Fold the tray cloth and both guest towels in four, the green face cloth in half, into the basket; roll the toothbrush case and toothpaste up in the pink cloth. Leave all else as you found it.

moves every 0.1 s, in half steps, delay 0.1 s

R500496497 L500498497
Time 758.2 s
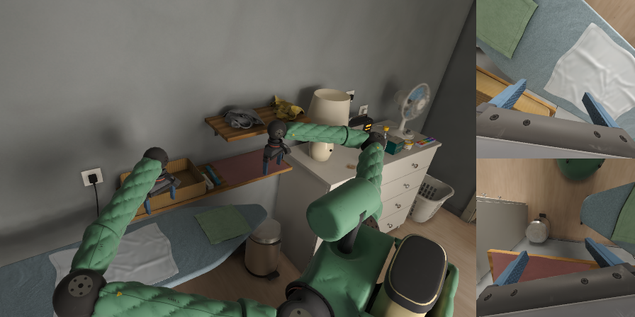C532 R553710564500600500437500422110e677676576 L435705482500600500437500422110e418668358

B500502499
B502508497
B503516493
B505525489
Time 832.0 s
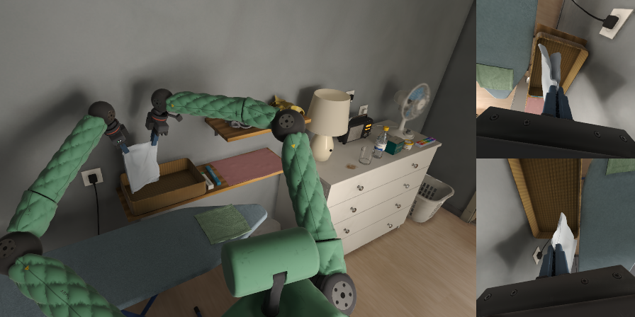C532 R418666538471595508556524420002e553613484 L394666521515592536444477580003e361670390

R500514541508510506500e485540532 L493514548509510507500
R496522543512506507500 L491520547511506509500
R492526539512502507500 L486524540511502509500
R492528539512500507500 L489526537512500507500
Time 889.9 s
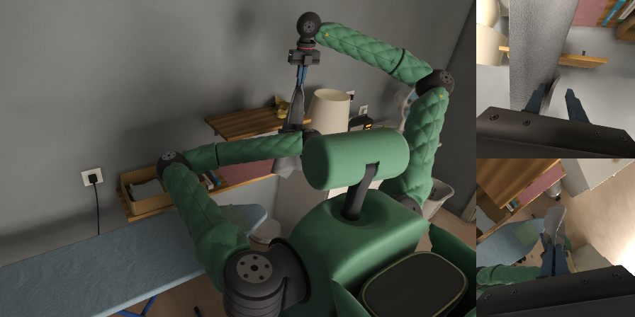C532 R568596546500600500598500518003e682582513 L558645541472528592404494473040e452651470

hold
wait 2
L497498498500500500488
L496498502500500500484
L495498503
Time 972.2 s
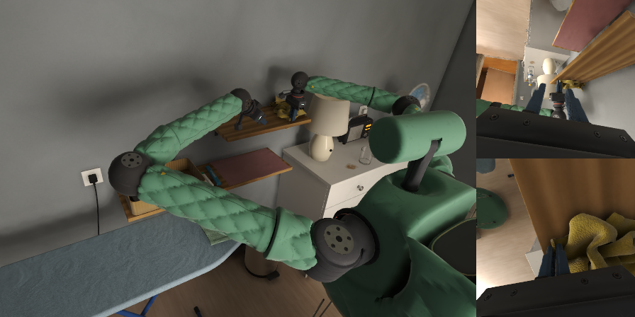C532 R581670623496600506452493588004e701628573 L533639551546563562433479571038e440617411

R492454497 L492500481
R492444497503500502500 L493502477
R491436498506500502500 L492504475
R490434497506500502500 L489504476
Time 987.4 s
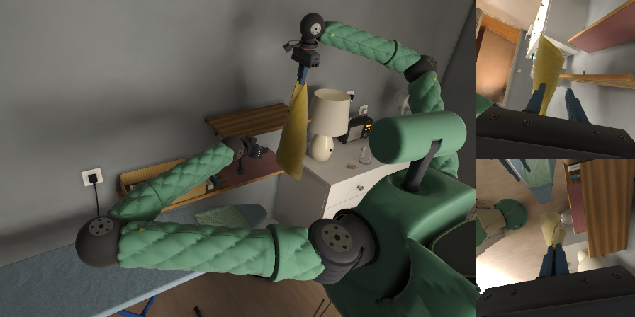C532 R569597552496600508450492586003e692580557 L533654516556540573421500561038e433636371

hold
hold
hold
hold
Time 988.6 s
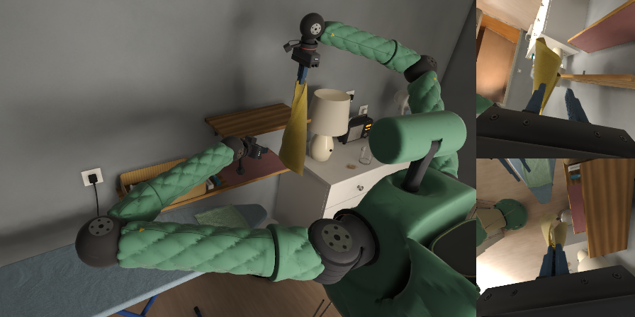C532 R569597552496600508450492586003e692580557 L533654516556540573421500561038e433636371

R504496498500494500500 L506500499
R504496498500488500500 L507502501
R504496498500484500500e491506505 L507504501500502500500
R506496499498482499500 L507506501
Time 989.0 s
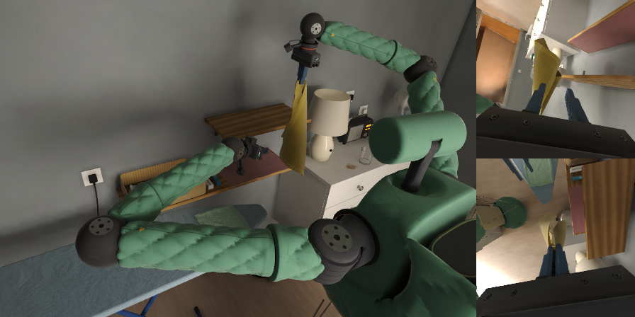C532 R569597552496600508445491583003e692580557 L533655516556540573421500561038e433636371

R504496498500480497500 L507508501500502500500
R504496498501478498500 L507508501
R504496498501476498500 L507508501500502500500
R506496499498476499500e489510507 L507510501501504498500
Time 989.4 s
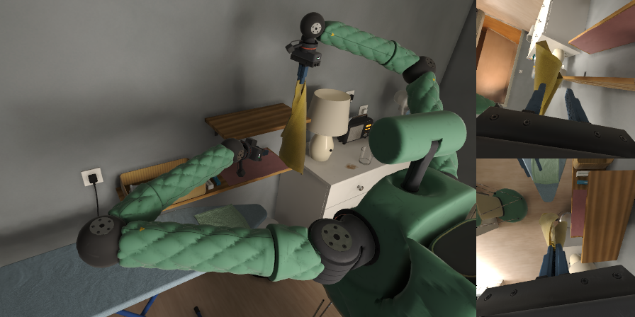C532 R569597552496600507433492574003e691581557 L534657517557540572422500562038e433637372

R503496500498476499500e493496499 L509510502
R504494498501474498500e496484492 L509510502502502501500
R505494497501474498500 L509508502502504501500
R504496498501474498500 L508510499
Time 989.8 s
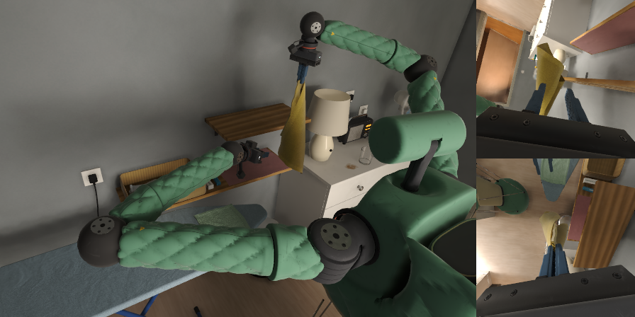C532 R569596552496600506420493560003e692579556 L535660517559539571423500564038e433638373

R504496501501474498500e487510507 L507510501500502500500
R504496501500474497500 L509512502500502500500
R506496499498474499500 L509510502500504500500
R504496498500472500500 L507510501
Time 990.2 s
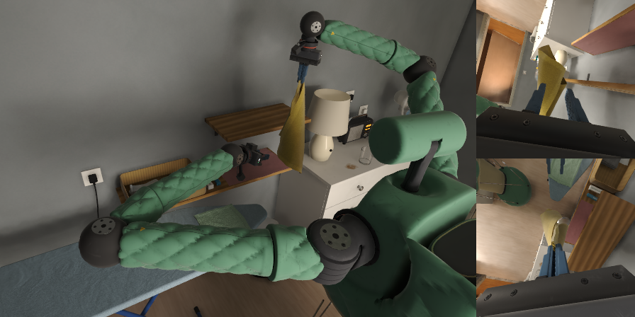C532 R569596552497600506410495544003e691580557 L535663518560539570424500566038e432640374

R504494498501472498500e493496499 L507510501500502500500
R504494498501474498500e496480489 L508510499500502500500
R505494497501476498500 L508508499501504498500
R504496498501474498500 L507510501
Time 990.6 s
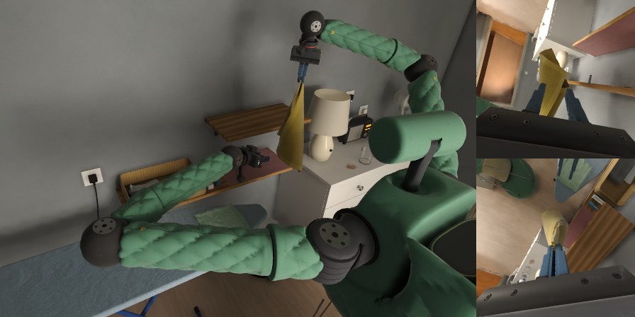C532 R569596552496600505403495525003e692579556 L536665518562538568426500567038e432641375

R504496501498474499500e485512509 L508510503500502500500
R503496502498474499500 L509510505500502500500
R504496501501474498500 L510510503500504500500
R504496498501474498500e490496500 L510510500
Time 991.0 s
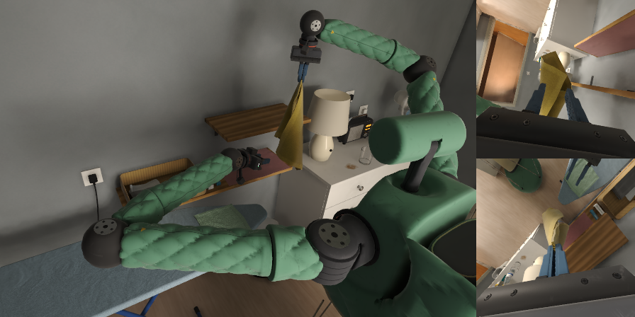C532 R569595552497600505400497503003e691581557 L537668519564538567428501569038e432644377

R505496497498474499500e496484492 L508508499502502501500
R507494495500474500500 L510508500502502501500
R505494497500474500500 L510510500500504500500
R504498501500474497500e483512509 L510512503
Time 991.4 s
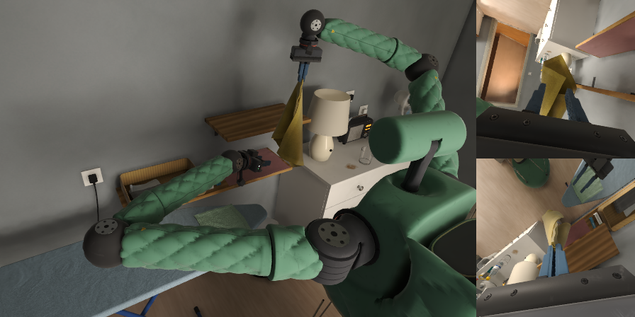C532 R570595552497600504401497486003e692578556 L538671519565537566429500570038e432645378

R502498501500472497500 L509510505501502498500
R503496500500474500500 L510510503501502498500
R504494498500474500500e488510508 L510510500500504500500e500508516
R505496497498474499500e493496499 L511508499e499508517
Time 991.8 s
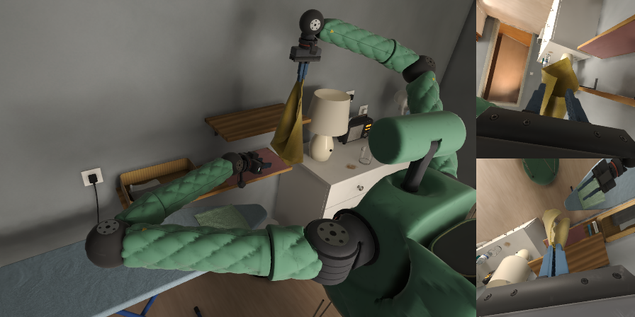C532 R569595552497600503406498467003e691580557 L539674520567537565430500572038e432648380

R505496497498474499500e493486492 L513506500502502501500e499514517
R504494498500474500500 L513510500e499520517
R504494498500474500500e488504506 L509510502500504500500e499516517
R503498500500474497500 L510510503
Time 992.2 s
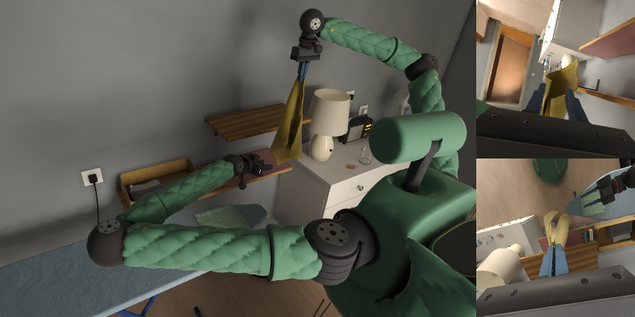C532 R570594552498600502414499449003e691578555 L541676520568536564432500573038e432649382

R504498501500472497500 L510510503501502498500
R503498500500474500500e490502503 L512510502503502500500
R504496498500474500500e496486492 L510510500500504500500
R507492495500476500500 L511506499
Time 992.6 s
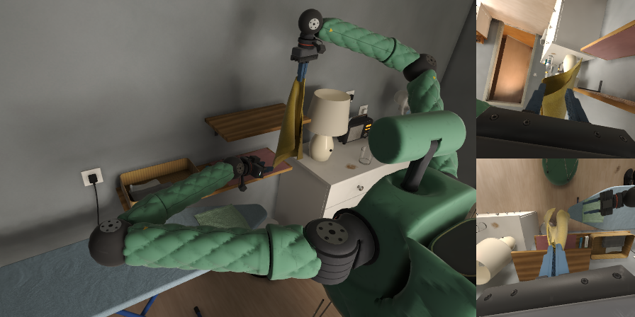C532 R569595552499600501425500434003e691578556 L542679521570535562434500575038e432650383

R505494497500476500500 L510508500500502500500
R504496501498476499500 L509508502
R503498502498480499500e484508508 L508508503500502500500
R503498500500482500500 L509506502
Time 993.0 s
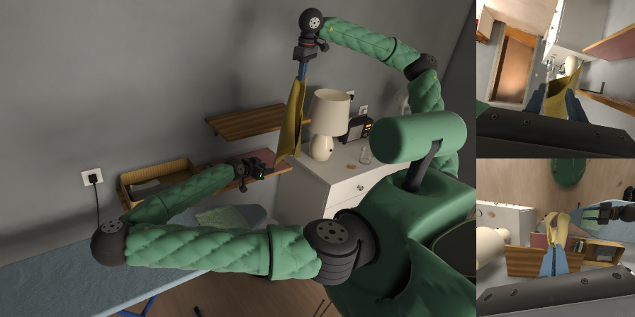C532 R570594552499600500440500420003e690578556 L543681521571535561435500576038e432653385

R504496498500484500500 L508504499500502500500
R505496497500486500500 L508504499
R505496497500492500500
hold
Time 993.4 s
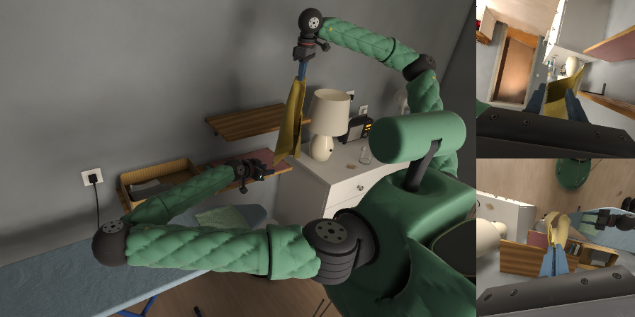C532 R570594552499600500447500415003e690579556 L544683522572535560436500577038e432654386

hold
hold
hold
R502498501
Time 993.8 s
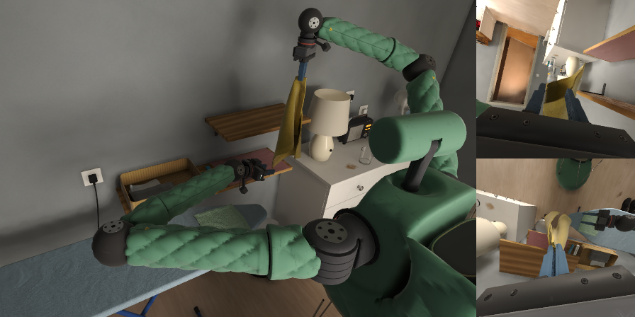C532 R570594552500600500447500415003e690579556 L544683522572535560436500577038e432654386

hold
hold
hold
hold
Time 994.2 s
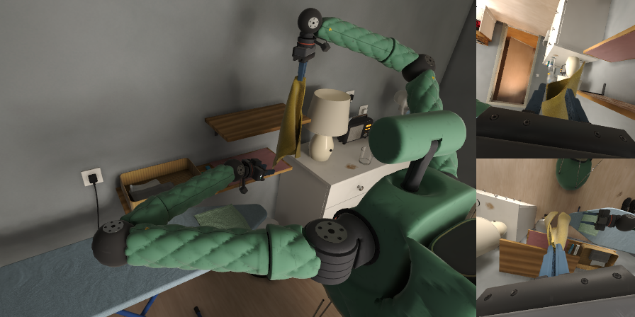C532 R569594552500600500447500415003e690579556 L544683522572535560436500577038e432654386

hold
hold
hold
hold
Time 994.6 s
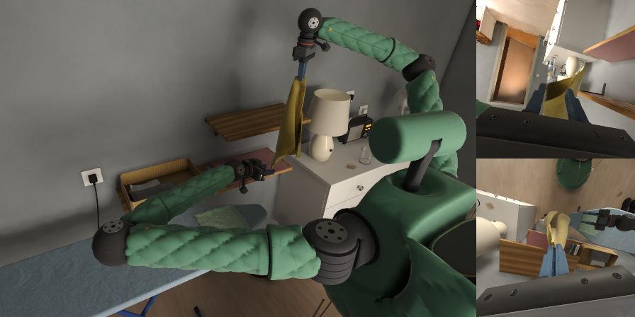C532 R569594552499600500447500415003e690579556 L544683522572535560436500577038e432654386

hold
hold
hold
hold
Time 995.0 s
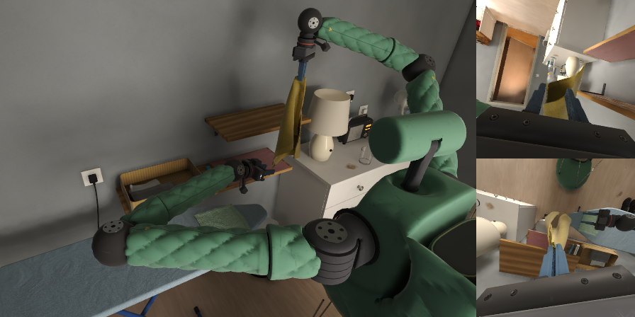C532 R569594552500600500447500415003e690579556 L544683522572535560436500577038e432654386

hold
hold
hold
hold
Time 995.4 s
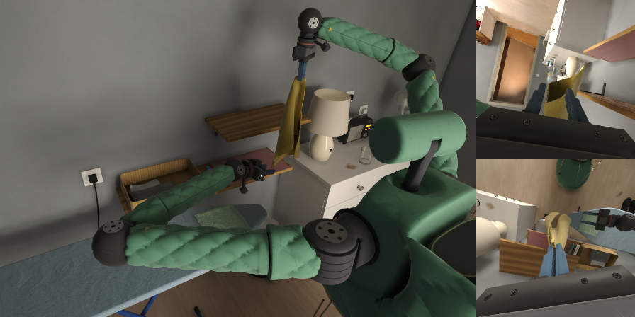C532 R569594552500600500447500415003e690579556 L544683522572535560436500577038e432654386

hold
hold
hold
hold
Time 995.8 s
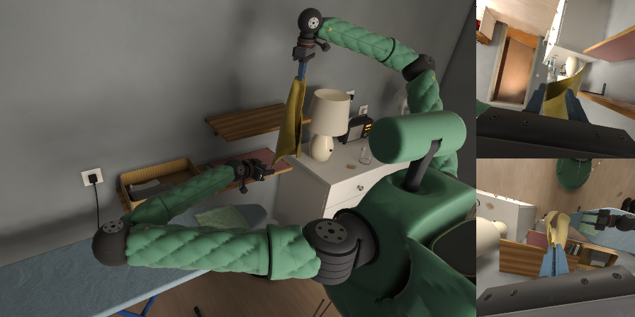C532 R569594552500600500447500415003e690579556 L544683522572535560436500577038e432654386

hold
hold
hold
hold
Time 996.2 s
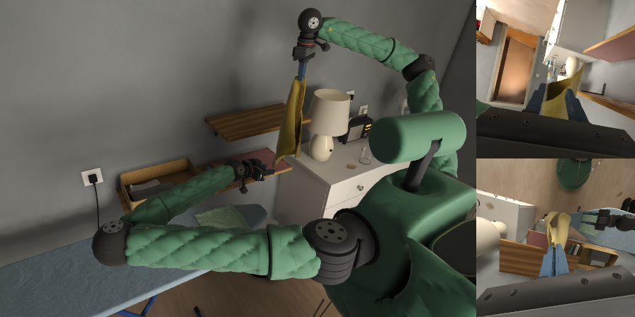C532 R569594552500600500447500415003e690579556 L544683522572535560436500577038e432654386

hold
hold
hold
hold
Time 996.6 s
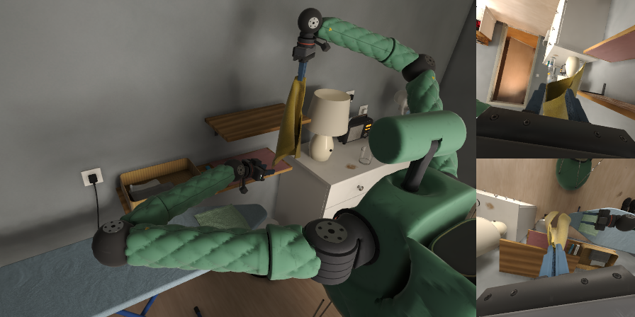C532 R569594552500600500447500415003e690579556 L544683522572535560436500577038e432654386

hold
hold
hold
hold
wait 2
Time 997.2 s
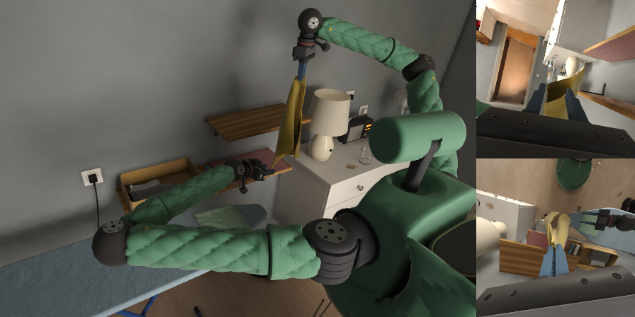C532 R569594552500600500447500415003e690579556 L544683522572535560436500577038e432654386

hold
hold
hold
hold
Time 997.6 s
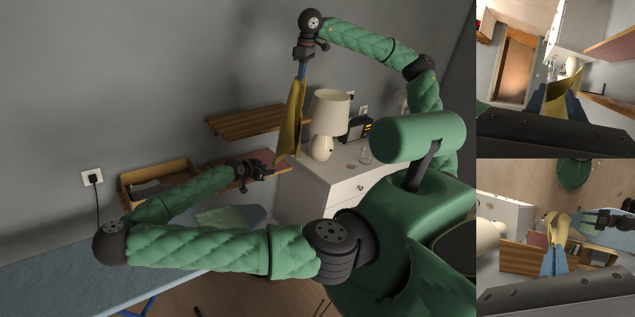C532 R569594552500600500447500415003e690579556 L544683522572535560436500577038e432654386

hold
hold
hold
hold
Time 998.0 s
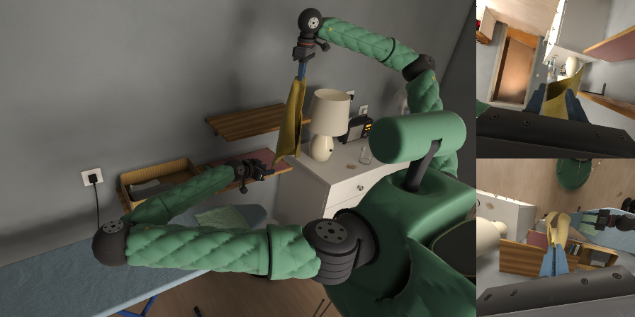C532 R569594552500600500447500415003e690579556 L544683522572535560436500577038e432654386

hold
hold
hold
hold
hold
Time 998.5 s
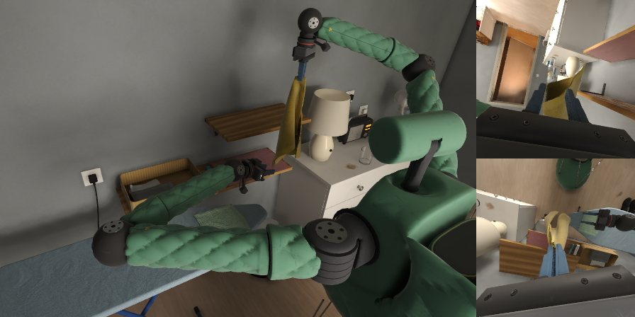C532 R569594552500600500447500415003e690579556 L544683522572535560436500577038e432654386

hold
hold
hold
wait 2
L509496502503502500500
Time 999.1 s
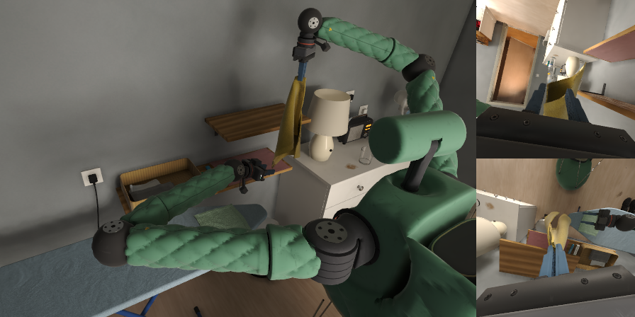C532 R569594552500600500447500415003e690579556 L544683522572535560436500577038e432654386

L513492506
L520490511502502497500
L527488514505504494497
R506498499 L533486519505504494500
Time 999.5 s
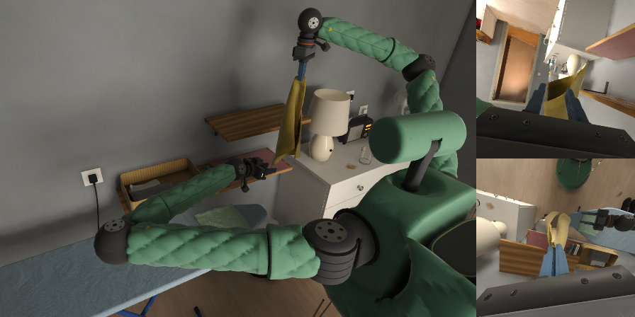C532 R569594552500600500447500415003e690579556 L547681524573533559437500578038e432655389

L537482521506504492500
L538482523506504492500e507528549
L538484523506504492497e507534546
L538480523506506492500e508538547
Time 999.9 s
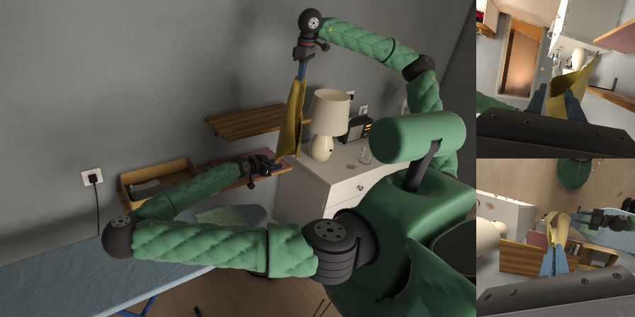C532 R569594553500600500447500415003e690579556 L554679528577526558440500580032e433659396

L537482521506506492500
L537482521506504492500
L538484520506504492500
L533486519505504494500
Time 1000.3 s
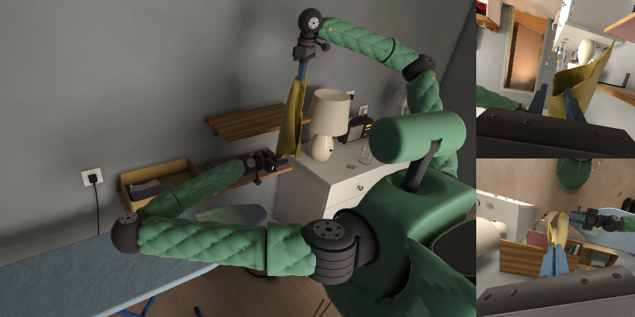C532 R569594553500600500447500415003e690579556 L561675533581519556443500582032e435665406

L530492516504502495497
L527492514
L526496513
L523496510
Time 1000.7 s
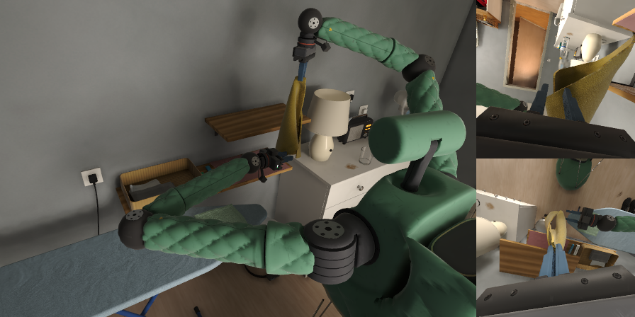C532 R570594553500600500447500415003e690579556 L567674538582515555444500583029e437668415

L521500509500502500500e509512527
L520500511
L520500511
L521498509
